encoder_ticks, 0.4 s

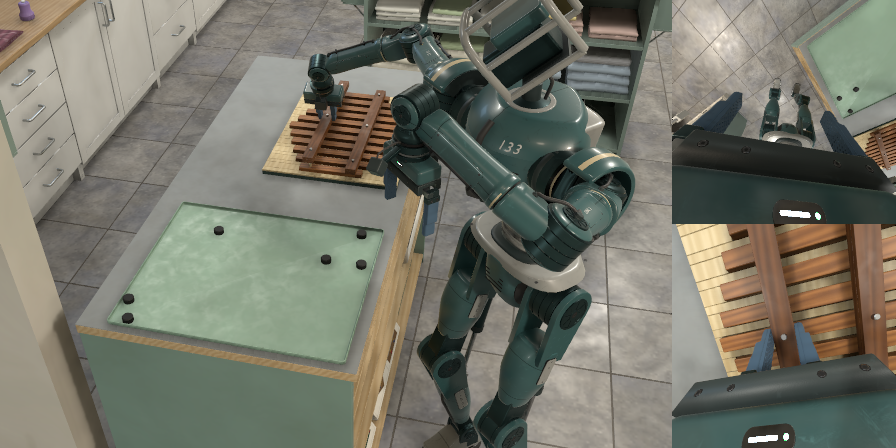R joints 96 114 -119 70 74 -68 97, 76 -781 69, -23 -25 -94, -73 68 0, 30. L joints 115 31 -75 95 -64 115 -108, 398 123 446, 0 0 -100, 0 -100 0, 110. Torso joints 487. Base. Camera 1030 1013 1297, -37 -68 -63, -87 49 -1
3145,3345,690,2844,2890,1275,3149,30,3354,2404,1195,3125,1315,3351,819,110,487,0,0,2048

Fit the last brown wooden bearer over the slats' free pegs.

3146,3352,691,2849,2896,1277,3143,0,3354,2404,1196,3125,1316,3352,819,110,486,0,0,2048
